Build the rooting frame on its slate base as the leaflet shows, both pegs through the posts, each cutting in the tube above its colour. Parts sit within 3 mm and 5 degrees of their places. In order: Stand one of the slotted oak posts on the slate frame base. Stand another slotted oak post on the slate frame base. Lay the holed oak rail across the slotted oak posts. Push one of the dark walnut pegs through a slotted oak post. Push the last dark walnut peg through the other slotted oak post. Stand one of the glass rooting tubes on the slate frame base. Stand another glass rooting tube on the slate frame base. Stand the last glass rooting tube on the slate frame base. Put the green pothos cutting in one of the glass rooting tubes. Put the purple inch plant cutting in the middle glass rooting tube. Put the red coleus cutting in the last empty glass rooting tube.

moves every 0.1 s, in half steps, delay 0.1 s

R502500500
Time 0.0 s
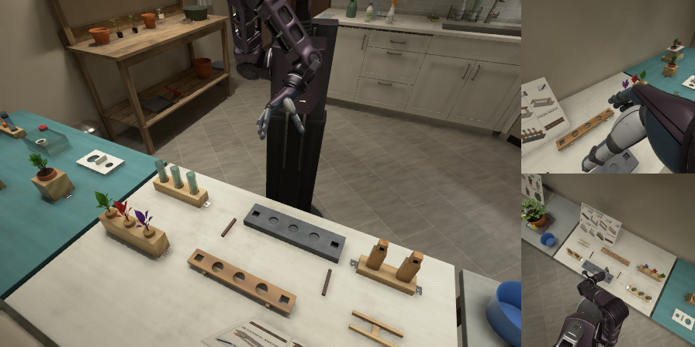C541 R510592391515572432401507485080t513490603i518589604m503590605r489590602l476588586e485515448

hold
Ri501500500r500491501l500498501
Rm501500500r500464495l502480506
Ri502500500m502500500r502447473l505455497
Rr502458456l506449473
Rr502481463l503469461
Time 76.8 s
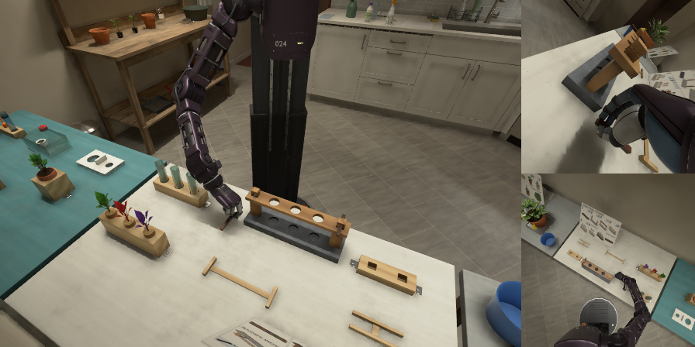C541 R473670391501599490588495453007t513530603i520549605m506549604r492534548l482534544e436597461

R490478521r499501499l500501499
R491464537500498500500
R498454552
R524448560
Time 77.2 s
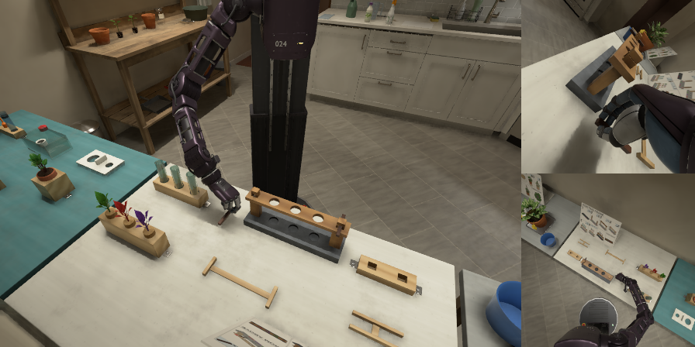C541 R471666396500599490588495454007t513530603i520549605m506549604r491535547l482535543e431594465

R550448562
R568452557500498498500
R579456548
R583460540502498498500
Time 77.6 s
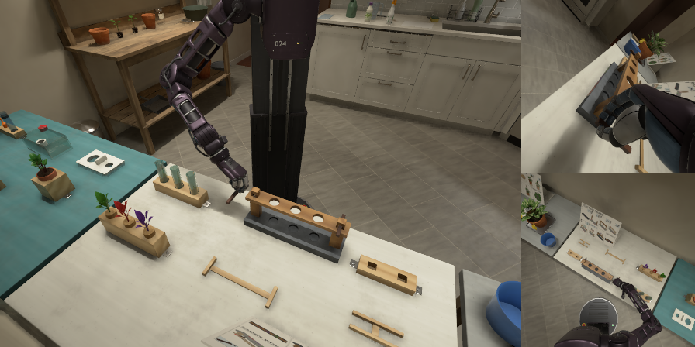C541 R479655408501599489589494454007t513530603i520549605m506549604r491535547l482535543e424590474

R584462534
R576468526500498500500
R565476519
R542490505
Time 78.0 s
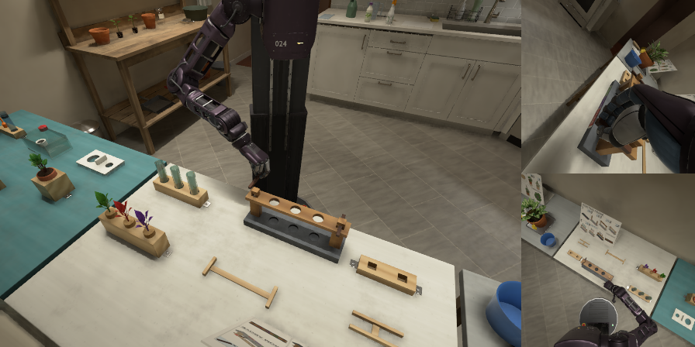C541 R497647416501599490589494455007t513530603i520549605m506549604r491535547l482535543e429596476

R523504492
R507512484
R497514484
R497508492
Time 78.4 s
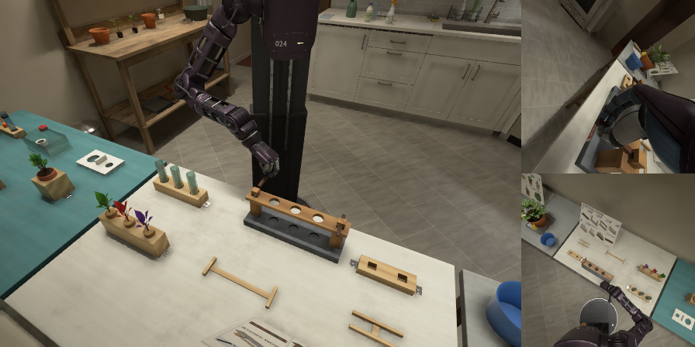C541 R502647415501599490589494456007t513530603i520549605m506549604r491535547l482535543e433599474

hold
hold
hold
R500502498
R500504496
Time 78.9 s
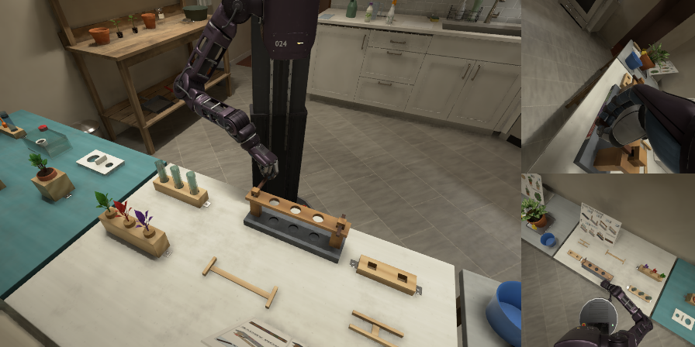C541 R502648414502599490589494456007t513530603i520549605m506549604r491535547l482535543e433599474

R500504496498500502500
R500504496
R498502494
R499500490
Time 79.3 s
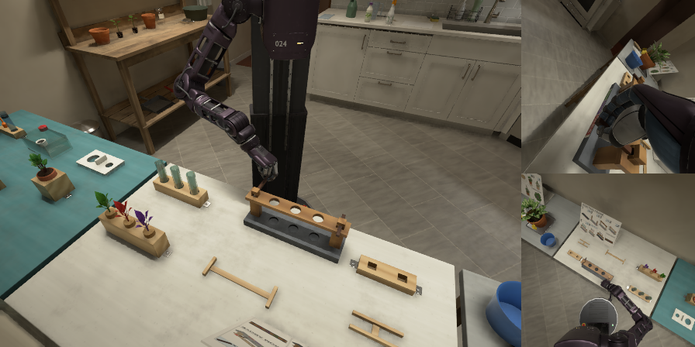C541 R501649413501599489589494456007t513530603i520549605m506549604r491535547l482535543e433599474

R497498490
R497498490
R497500490
R497500492500498502500
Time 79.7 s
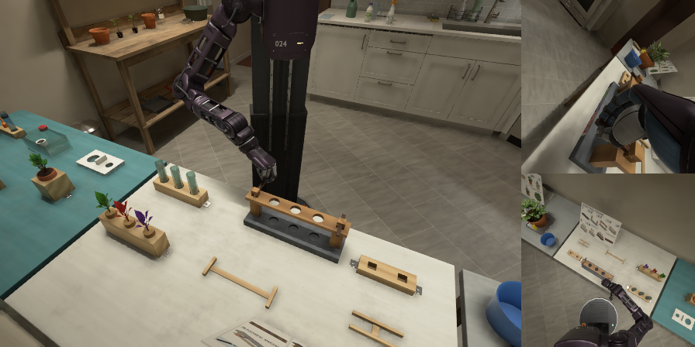C541 R500649411501599489589494456007t513530603i520549605m506549604r491535547l482535543e433598472

R497500492
R497500490500500500500t499506498r500501499
R497500490
R497500492
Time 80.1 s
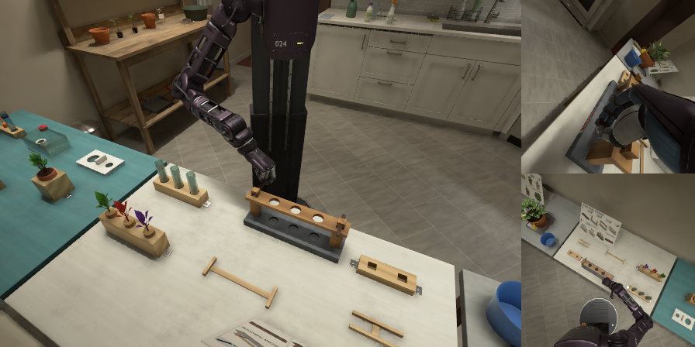C541 R499649408501599489590495456006t513530603i520549605m506549604r491535547l482535543e433598470

R497500492
R497500490
R497500490
R497500490
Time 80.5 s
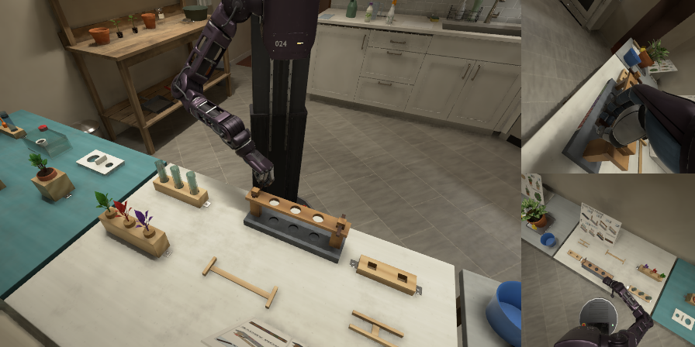C541 R498649406501599489590495456006t512530603i520549605m506549604r491536547l482535543e433597469

R497500492
R499500492e504502498
R499500490
R497500492
